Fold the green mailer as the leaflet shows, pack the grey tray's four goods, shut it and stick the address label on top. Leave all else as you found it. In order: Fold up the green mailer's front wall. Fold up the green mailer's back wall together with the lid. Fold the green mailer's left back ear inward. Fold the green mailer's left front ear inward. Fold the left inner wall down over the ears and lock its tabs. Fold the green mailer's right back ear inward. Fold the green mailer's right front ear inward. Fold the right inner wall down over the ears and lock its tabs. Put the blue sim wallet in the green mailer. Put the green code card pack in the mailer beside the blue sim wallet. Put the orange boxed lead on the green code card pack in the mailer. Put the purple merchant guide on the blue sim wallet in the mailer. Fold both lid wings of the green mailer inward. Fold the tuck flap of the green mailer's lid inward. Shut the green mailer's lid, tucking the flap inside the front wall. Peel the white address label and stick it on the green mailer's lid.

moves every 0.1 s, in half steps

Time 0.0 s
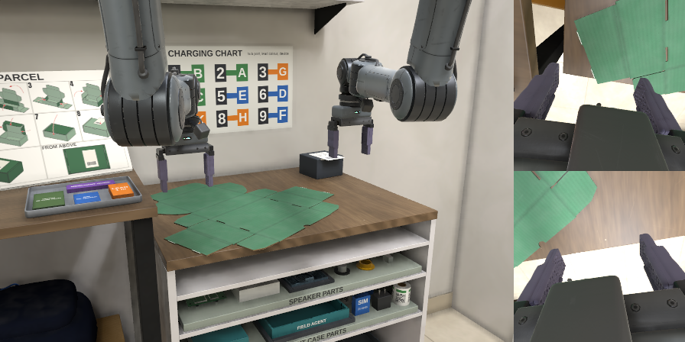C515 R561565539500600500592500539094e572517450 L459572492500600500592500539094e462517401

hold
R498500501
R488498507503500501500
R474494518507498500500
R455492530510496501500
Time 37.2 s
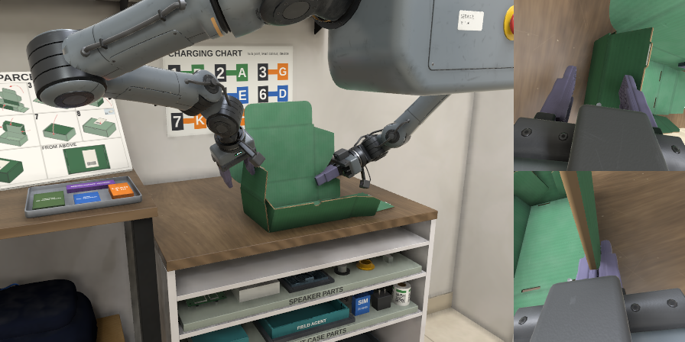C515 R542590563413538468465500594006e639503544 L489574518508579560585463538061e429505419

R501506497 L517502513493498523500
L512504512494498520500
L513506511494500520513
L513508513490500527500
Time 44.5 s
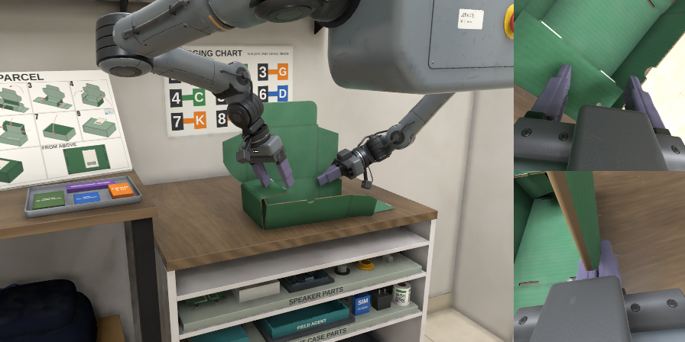C515 R543590563412538472467493594006e641502544 L513581523537591519572485433067e441495456

L502510473501536509500
L498512473502536511509
L499510471501536509500
L495510473502534508509
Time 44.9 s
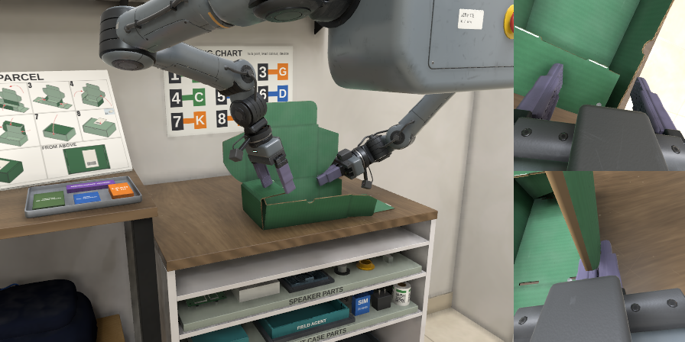C515 R544590563412538472467493594006e641502544 L513581519534593513555492417086e442492458

L496510470502534508500e502486508
L492510475501534506500e502486508
L496508481499522503500e499490503
Le501498502
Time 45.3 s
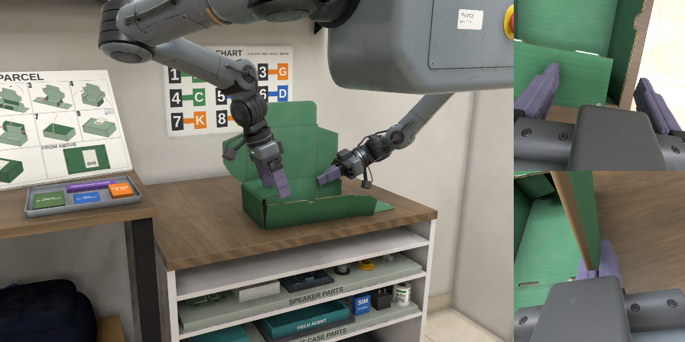C515 R543590563412538472467493594006e641502544 L511582514531595509533498406094e442489459

hold
hold
L501512495509498504500
L501516495521498508500
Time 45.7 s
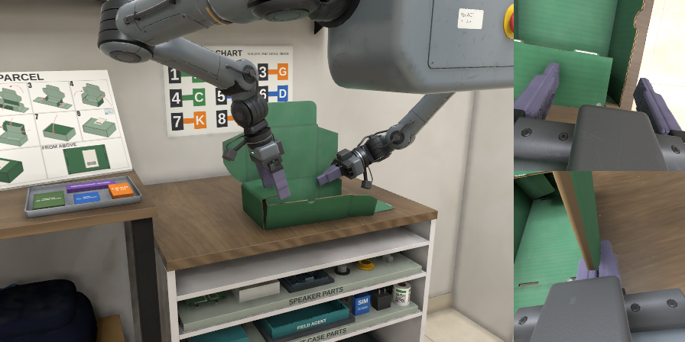C515 R543590564412538472467493594006e641502544 L511583514529595512533502406094e442489458

L499518494527498510500
L500518496527500510496
L501516497524500509500
L500514500521500508486
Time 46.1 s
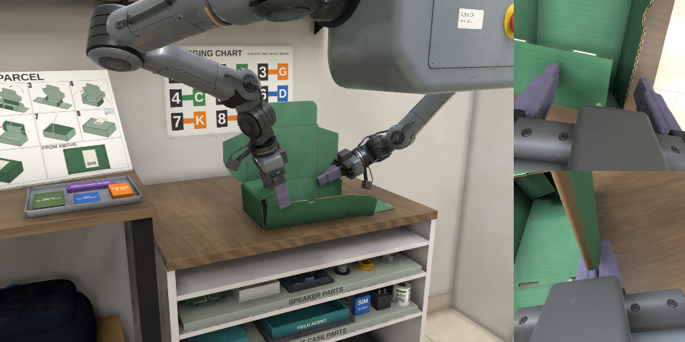C515 R544590563412538472467493594006e641502544 L511585514521592533533525409094e439493453

L498510504512500504500
L496506505503500501479
L496502509499500498500
L496500509
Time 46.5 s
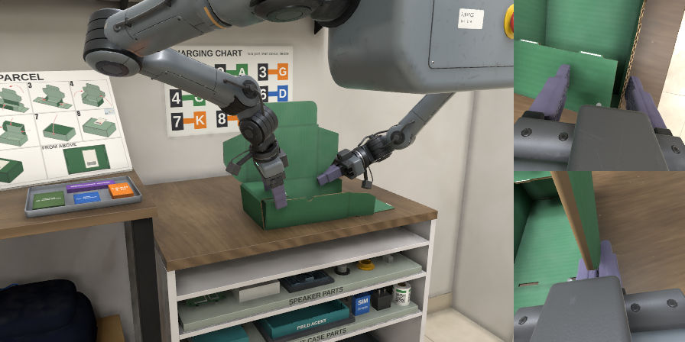C515 R544590563412538472467493594006e641502544 L511586516519590539532531411070e438495451

L497502507
L499506503
hold
hold
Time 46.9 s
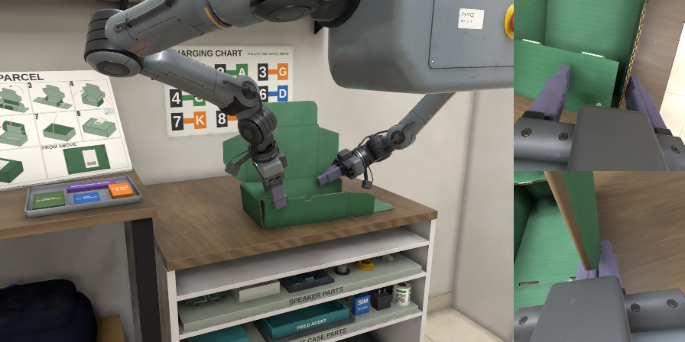C515 R544590564412538472467493594006e641502544 L510587517520590538532531411070e438495451

hold
L502502503499502498496
L504502507498504497506
L505500501492502495500
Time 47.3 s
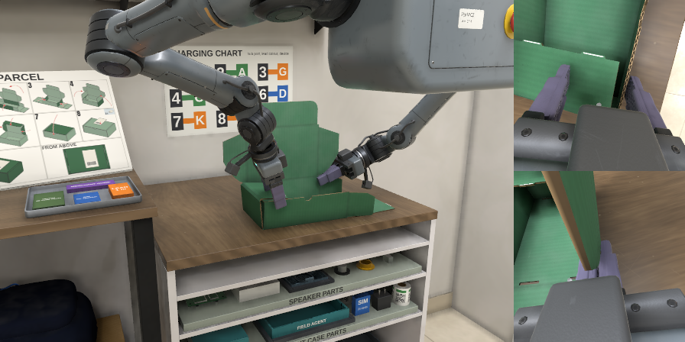C515 R544590563412538472467493594006e641502544 L511587517521590537531530410070e438495452

L503496493482500494510
L504494491473500490500e510480524
L501492495469500488500
L499490498467500487500
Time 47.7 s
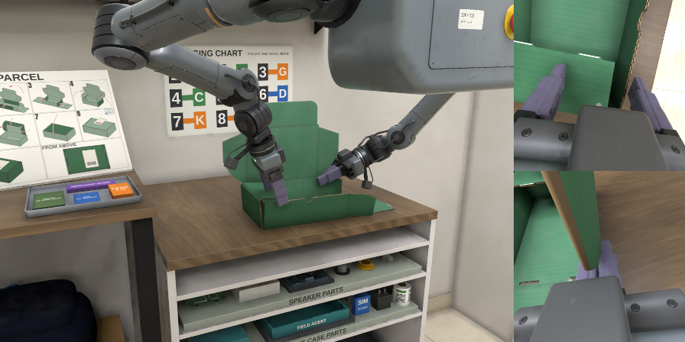C515 R544590563412538472467493594006e641502544 L511585516527594521532512406080e441492456

L500488500467498487497
L505490504474486488500
L508494509484474489490
L507498512493474492500
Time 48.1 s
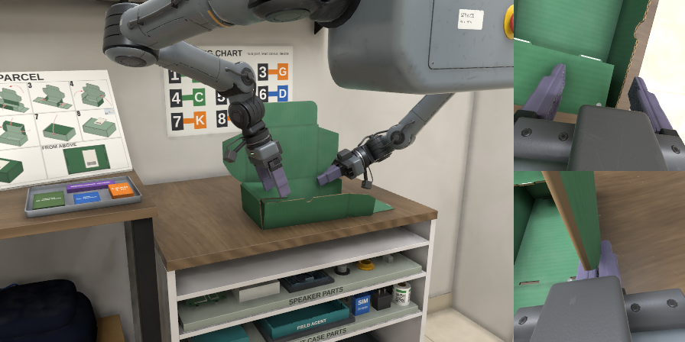C515 R544590563412538472467493594006e641502544 L512583517535593506542491410080e443491460

L504500511498476497500
L503502510501478497500
L503502510502478496493
L502502515502472496500
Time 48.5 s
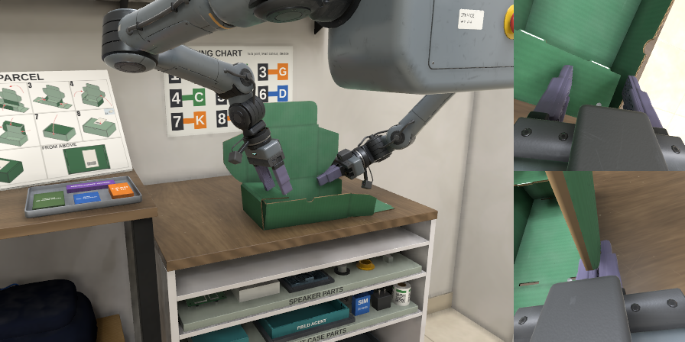C515 R543590563412538472467493594006e641502544 L513583520536593513557489418063e443494458

L503502517502466496493
L501502518505462497500e493512485
L499502517507462496493e493512485
L497502518505462497500
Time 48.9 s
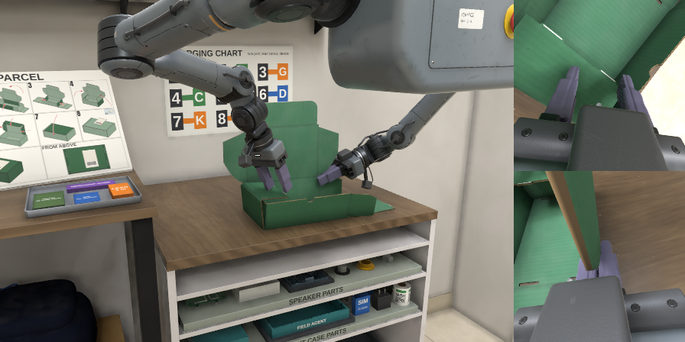C515 R544590563412538472467493594006e641502544 L513583523533591525576490436048e441497455

L496502516506462499493
L494504518507462500500
L494504513507462500493
L492504514508462502500
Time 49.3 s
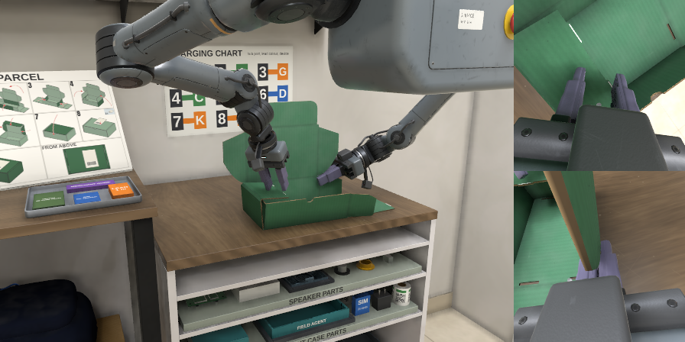C515 R544590563412538472467493594006e641502544 L512583527524589538592492461034e441501453

L491502512508462502493
L488502512507462503500e508510505
L490502511507462503493e511508510
L487502510507462503500
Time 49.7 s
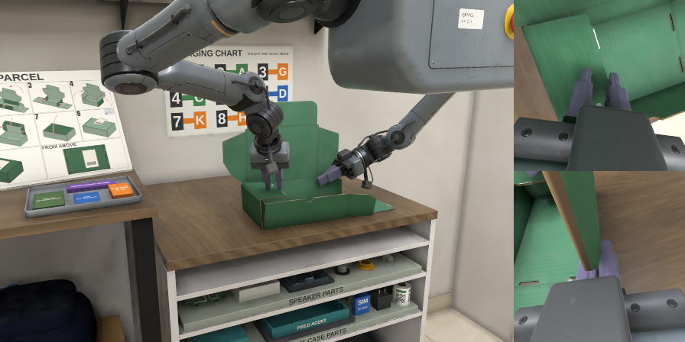C515 R544590563412538472467493594006e641502544 L510583529512588547599495485020e443503454

L490502506505464504494
L487504506504464507500
L490502506505462509500
L491502505505462509500
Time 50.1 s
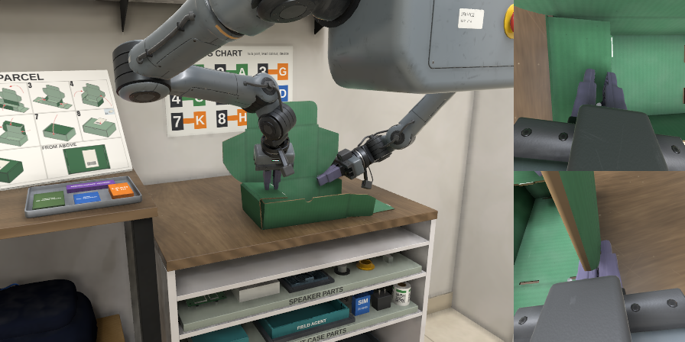C515 R543590563412538472467493594006e641502544 L508583531492585551599499516013e448508458

L493502504503466510513
L491502501499480514500e543512537
L487500498495492522527
L484498496494498520500
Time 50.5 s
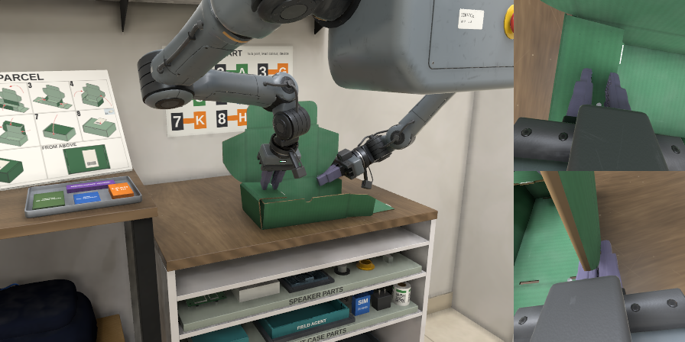C515 R543590563412538472467493594006e641502544 L506583531475583549594510532027e458511465

L485496495496500512527
L484496493
L485498495498500501514
L482500494501500497500
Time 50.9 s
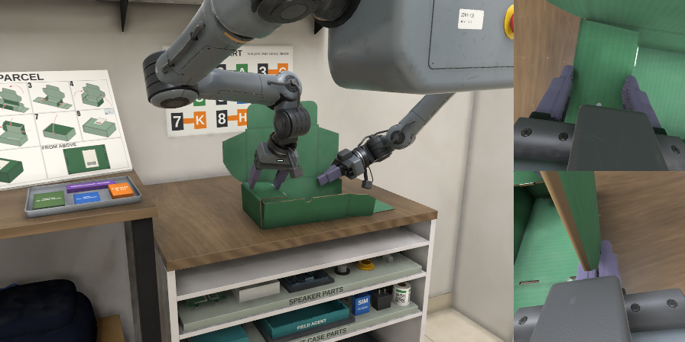C515 R544590563412538472467493594006e641502544 L503583530470583547593515532068e458511466

L485502495501500495500
L491502496
hold
hold
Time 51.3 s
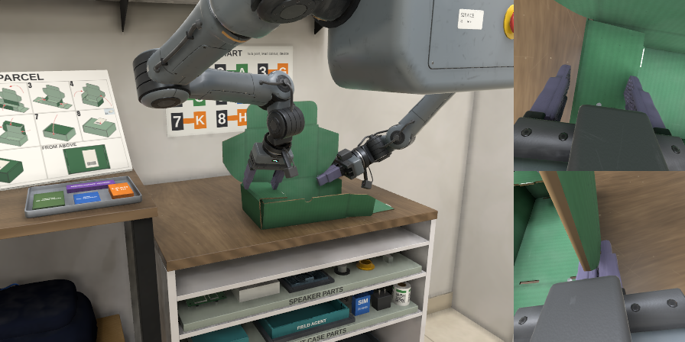C515 R544590563412538472467493594006e641502544 L501583529472583548594512532068e455510463

L498512504503502493504
L497524507508504486500
L494532506507502484500
L492536507504500488490
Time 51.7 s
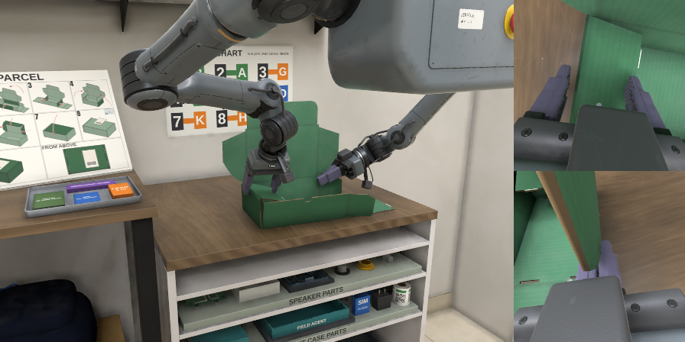C515 R544590564412538472467493594006e641502544 L500586530479583551595505531068e449511457

L491536508503500493500
L490534506501500497479
L489534504
L486540504499500503487
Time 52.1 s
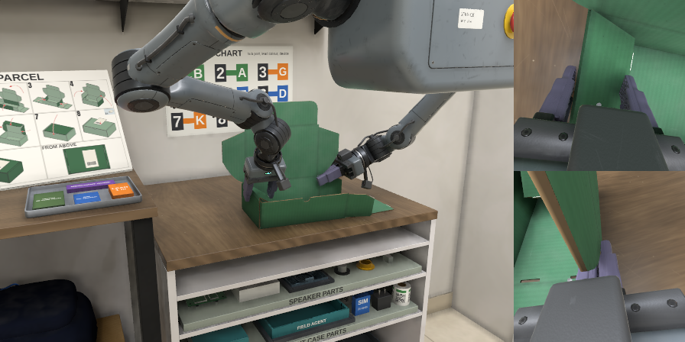C515 R543590563412538472467493594006e641502544 L499591532485583553595498531056e447511454

L484546505e506504506
L484550505
L484548505
L484546505496494509490
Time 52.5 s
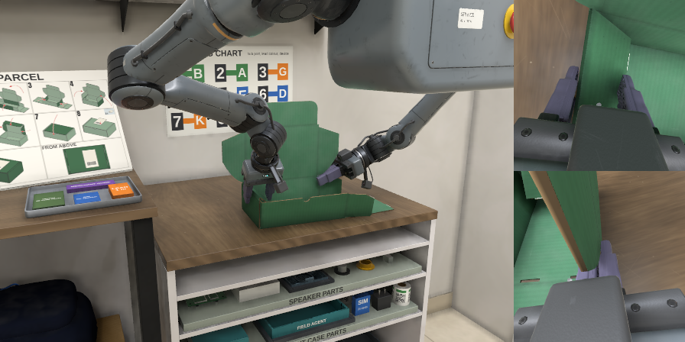C515 R543590563412538472467493594006e641502544 L499592532488583554596495529050e446509453

L478546502496494509490
L472546500496494509490
L469542500496494512500
R500500500500500500500 L500500500500500500490
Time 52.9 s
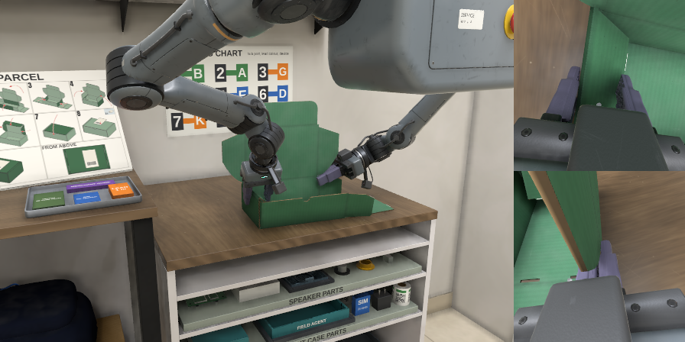C515 R543590563412538472467493594006e641502544 L498593532489584553596495528047e445509452

L503498501500500500490
L500502500499498505490
hold
L498502501
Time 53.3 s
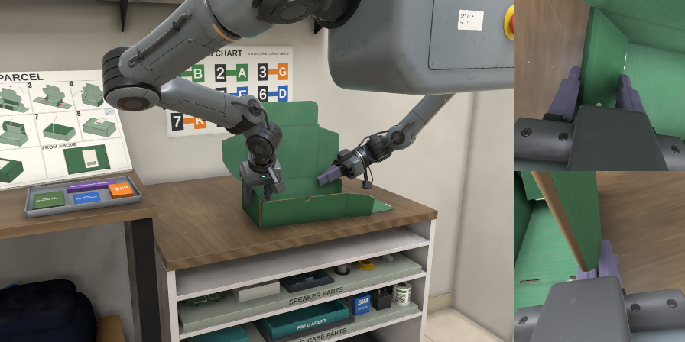C515 R544590564412538473468493594006e641502544 L499593532491584554596492528045e444510451

hold
hold
L500502500499500505490
hold
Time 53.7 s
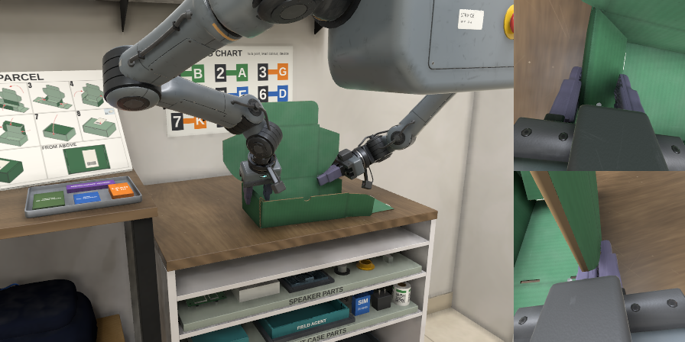C515 R544590564412538473468493594006e641502544 L498593532491584554596492528042e444510451

L501502502499498505490
L501502502499498505490
L501502502499500505490
L501502502499500505490
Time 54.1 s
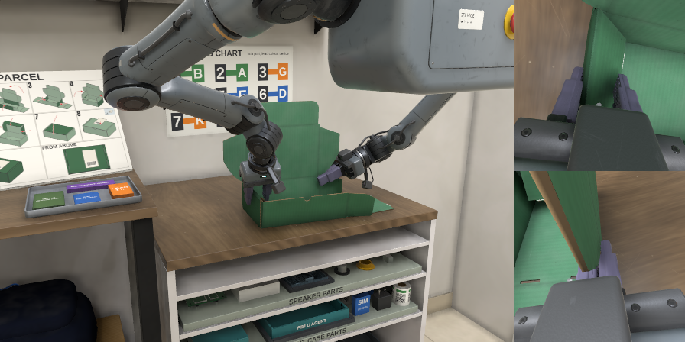C515 R544590564412538473468493594006e641502544 L498593532491584554596492528039e444510451

L501502502499500505490
hold
hold
hold
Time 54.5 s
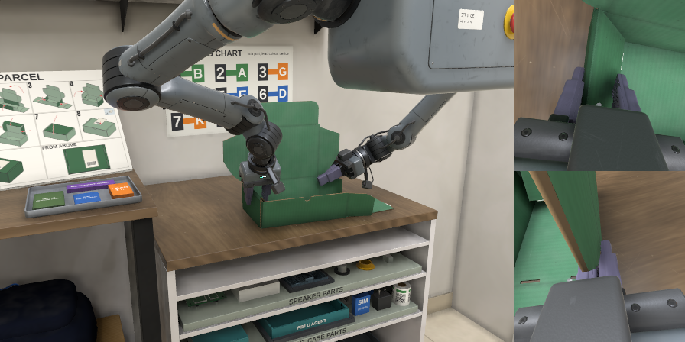C515 R544590564412538473468493594006e641502544 L498593532490584554596493528037e444510451

L504500502499498505490
hold
L504500502499500503496
L499504503499500503500
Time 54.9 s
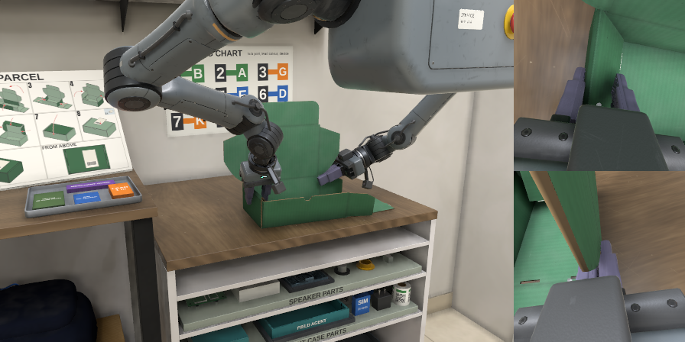C515 R544590564412538473468493594006e641502544 L498593532490583554596493528035e444510451

L497506499499500503490
L495508499498498504490
L492512498499498505490
L492512498
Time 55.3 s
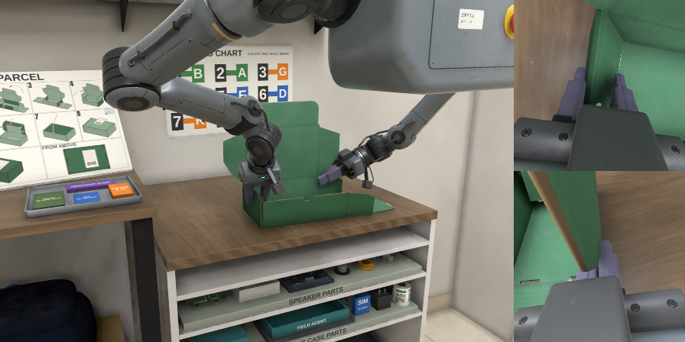C515 R544590564412538473468493594006e641502544 L498593532490583554596493528032e444510450

L495512499499500505490
L495512499499500505490
L495512499498500504490
L497512499498498504490
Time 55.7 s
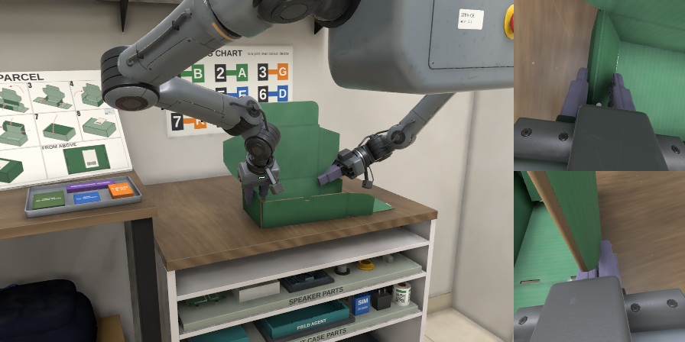C515 R544590564412538473468493594006e641502544 L497593531491584554596493528028e443509450

L497512499499498505490
L497512499499500505490
L498512501499500503490
L500512500e506498510
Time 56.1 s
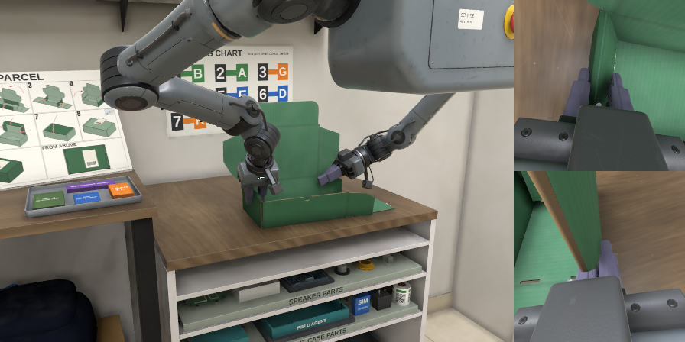C515 R544590564412538473468493594006e641502544 L497593531490583554596493528024e443509450

hold
L500512500498498504490
hold
L503512501499500503490
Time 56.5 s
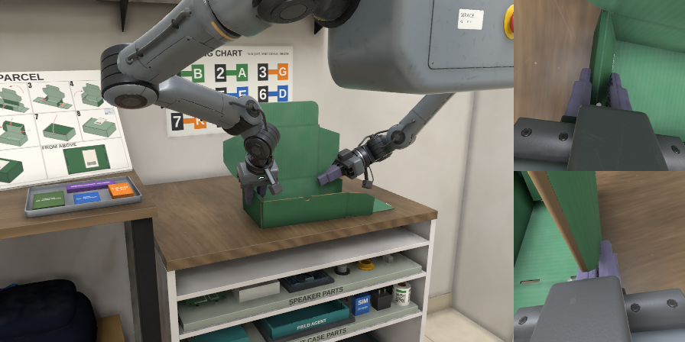C515 R544590564412538473468493594006e641502544 L497593531490584554596494528022e443509451

L503512501499500503490
L503512501499498503490
L504510502499498503490
L505510501499500503490
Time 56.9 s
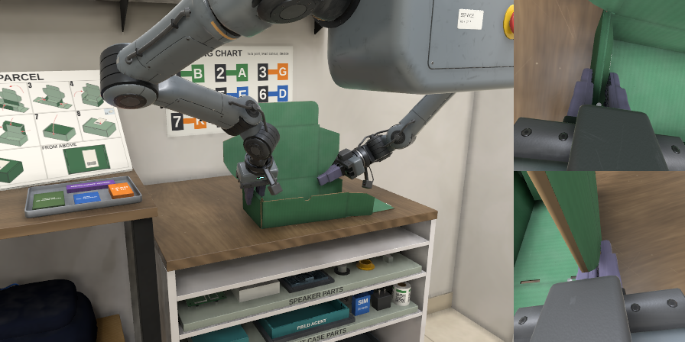C515 R544590564412539473468493594006e641502544 L496593531490583554596494528019e443509450

hold
hold
hold
hold
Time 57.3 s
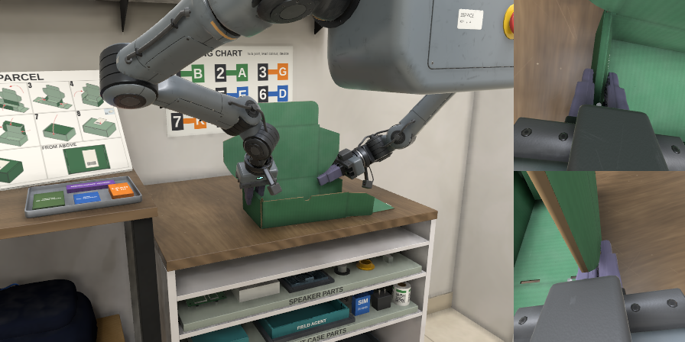C515 R544590564412539473468493594006e641502544 L496593531490583554596494528017e443509450

hold
hold
L508510502498498501492
L508510502500500500493
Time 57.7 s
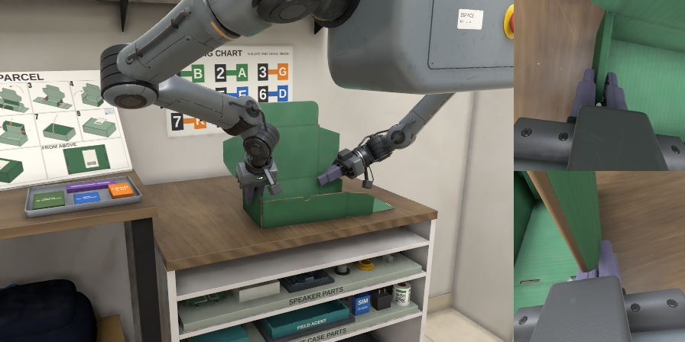C515 R544590564412539473468493594006e641502544 L496593531489584553596495529014e444509451

L509510504500500500493
hold
hold
hold
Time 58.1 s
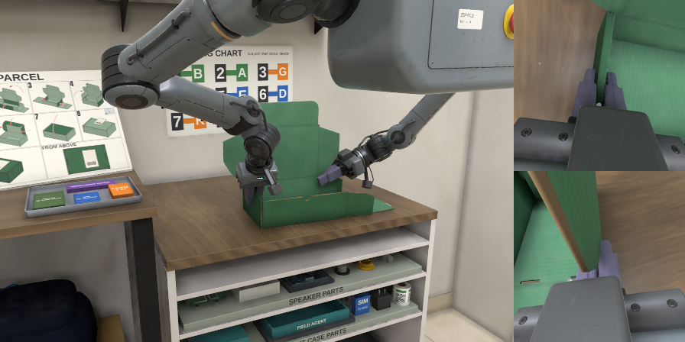C515 R544590564412538473468493594006e641502544 L495593531488584553596496529013e444509451

L505504501496498509500
L501498502495496519500
L498496501493498523500
L497494499493500523500
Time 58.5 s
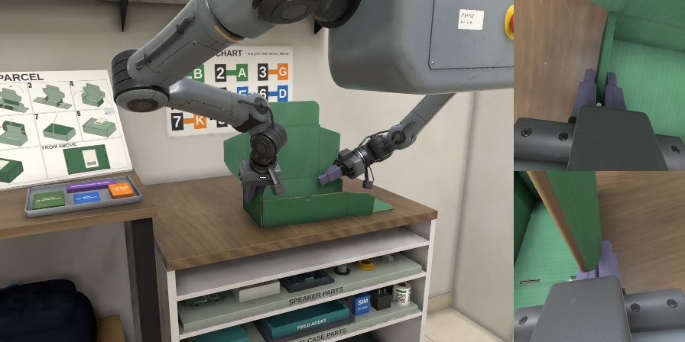C515 R544590564412538473468493594006e641502544 L495593531479584550595506531013e448511455

L498496501496500516500
hold
hold
hold
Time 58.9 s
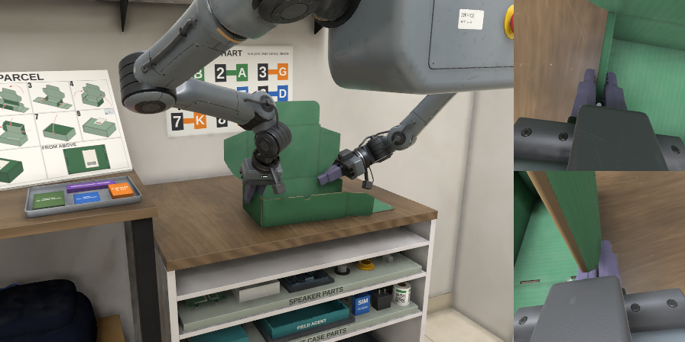C515 R544590564411537473468493594006e641502543 L495593531475583549595511531013e450512456

L501500502
hold
hold
L499504503499500505507
L500508504
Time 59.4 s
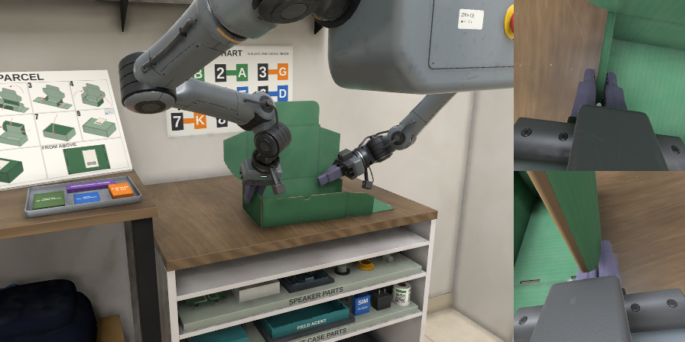C515 R544590564412538473468493594006e641502543 L494593531475583549595511530013e449512456

L499514505
L498518508
L498524508500498504507
L498530508e513502513
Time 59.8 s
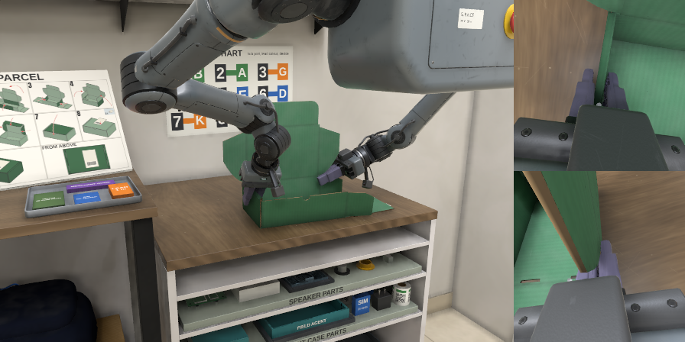C515 R544590564412539473468493594006e641502544 L494595532474583549595512530016e450512457

L500528507499498503507
L499524505
L500518504499498503507
hold
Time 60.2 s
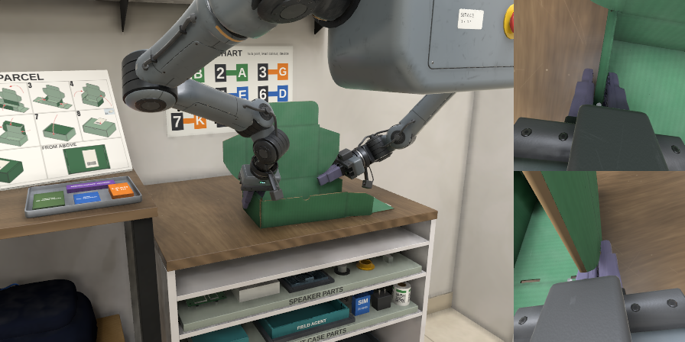C515 R544590564412539473468493594006e641502544 L493597533474583549595511530017e450511458

hold
hold
L501512502498498504508
L500514500
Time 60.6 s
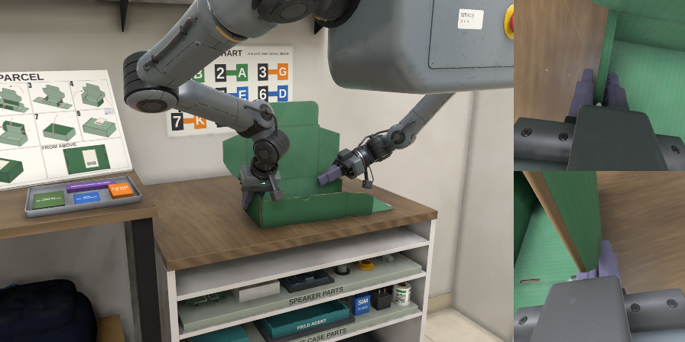C515 R544590564412539473468493594006e641502544 L493598533474583549595512530017e451511458

L500516500499500503508
L499520498
L499520498499498503508
L498522497
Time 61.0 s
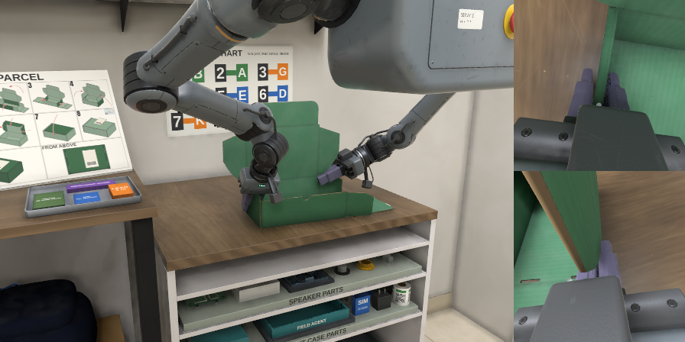C515 R544590564412539473468493594006e641502544 L493599533474583549595512530018e451512458

L498522497
L498524497
L498528497500498504500
L498530497
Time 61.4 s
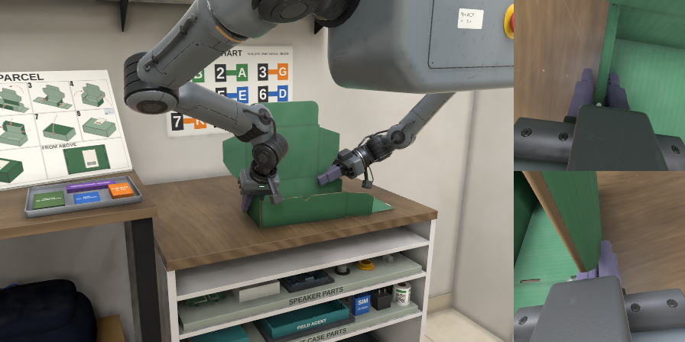C515 R544590564412538473468493594006e641502544 L493600533475584548595511530018e451512458

L498532497502498503508
L498534497504498502500
L499534498505498501500
L499532498505500501500
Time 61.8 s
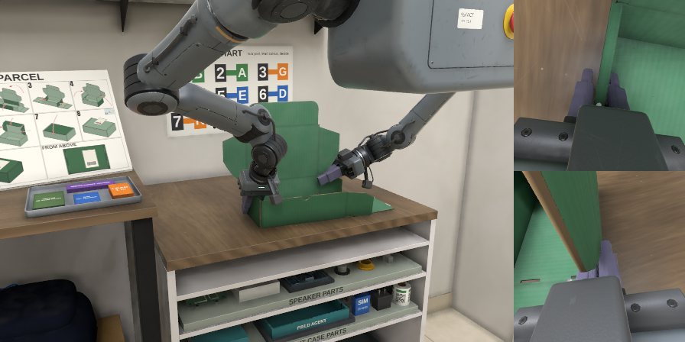C515 R544590564412538473468493594006e641502544 L493601533476585547595510531018e451513457

L499530498505500501500
hold
hold
hold
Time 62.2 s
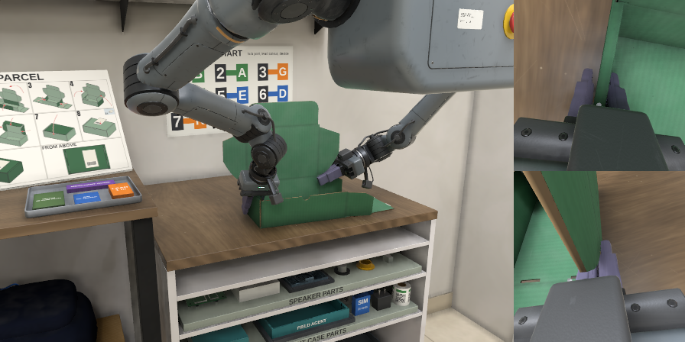C515 R544590564412538473468493594006e641502544 L493601533476585547595509531018e451513457

hold
hold
hold
L500516500507502503509
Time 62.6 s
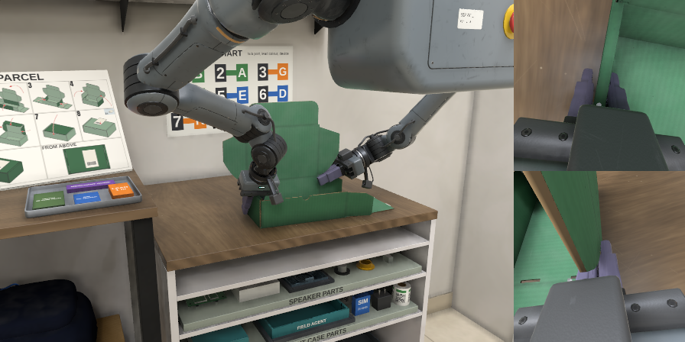C515 R544590564412538473468493594006e641502544 L493601533476585547595509531018e451513457

L503504501507502500500
L505496501509502495500
L505490501509502492509e483482491
L505492501509502495500
